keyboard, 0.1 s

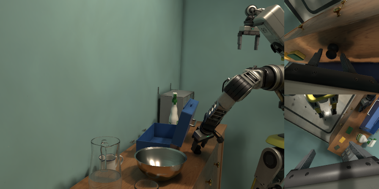R 616 -28 1664, 0 100 0, -93 0 -36, 110. L 303 489 1396, -16 86 49, -84 14 -52, 58. Camera 526, 0 16 99, 100 -3 0

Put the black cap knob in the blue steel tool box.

L> f1
